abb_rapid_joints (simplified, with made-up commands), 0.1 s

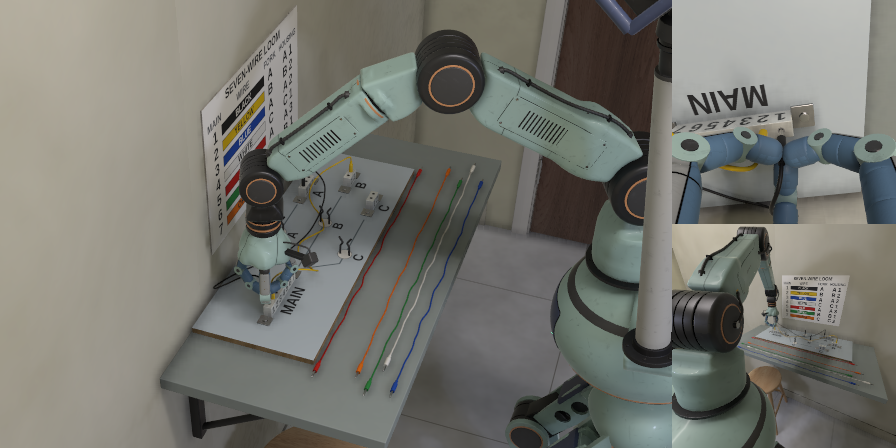R joints -20 47 76 -4 50 -30, 550 210 59, -1 0 -100, 62 79 -1, 2, tips 0 -10 132, 7 4 131, -7 6 133. Torso joints 274. Base. Camera -9 1444 1254, 26 -75 -61, -94 -34 2
MoveAbsJ [-20.2,47.2,75.7,-3.6,50.1,-29.5], v10, fine, tool0;
g_MoveTo 2.4;
Set_thumb [0.0,-10.3,131.6];
Set_index [6.6,4.1,130.7];
Set_middle [-7.5,5.9,132.8];
Set_torso [274.3];
Set_base [0.0,0.0,0.0];

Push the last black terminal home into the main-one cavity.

MoveAbsJ [-20.1,47.8,75.8,-3.5,49.5,-29.6], v30, fine, tool0;
g_MoveTo 0.0;
Set_thumb [0.0,-4.3,128.6];
Set_index [0.6,0.1,126.7];
Set_middle [0.5,-0.1,125.8];
